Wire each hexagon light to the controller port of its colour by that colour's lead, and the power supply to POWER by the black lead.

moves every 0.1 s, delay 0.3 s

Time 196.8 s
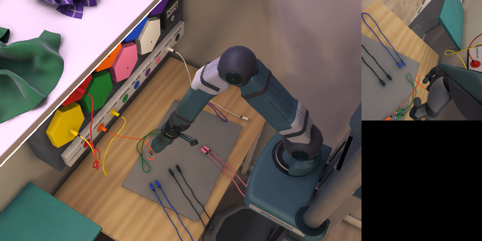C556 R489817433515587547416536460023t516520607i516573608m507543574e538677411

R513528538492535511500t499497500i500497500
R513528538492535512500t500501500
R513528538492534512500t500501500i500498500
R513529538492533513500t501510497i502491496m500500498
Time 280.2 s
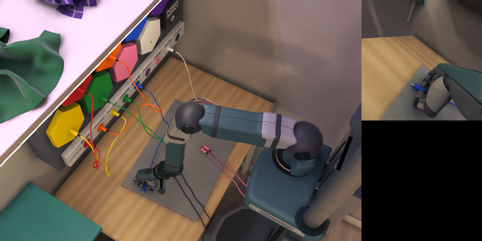C556 R466873411493598484408500540002t517533606i518558608m506543569e511734409

R501501501485520510500
R501501501483522513500
R501501500483520514500
R501501500486516513500
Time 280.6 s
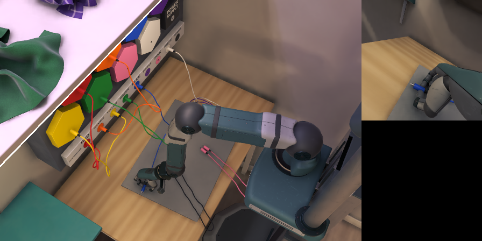C556 R466873411487597479412499548002t517534606i518558608m506543569e511736409

R501501500490511511500
R501501501495506506500
R500500501498502502500
R500500500
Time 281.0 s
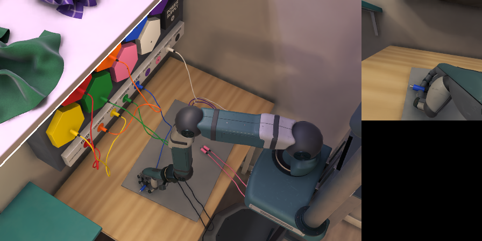C556 R465873410462585464431500572002t517534606i518558608m506543569e511742410

hold
hold
hold
hold
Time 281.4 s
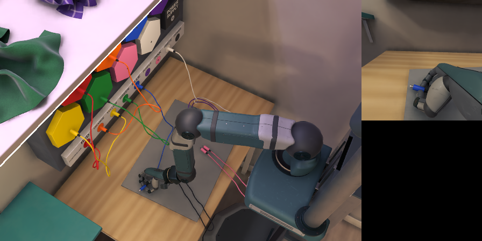C556 R465872410452579461437500577001t517534606i518558608m506543569e511745410

hold
R502495501500500498500t501503499i501496498
R505490503499501496500t501509496i502491495
R515485510498503494500t502516492i503485491m500501498
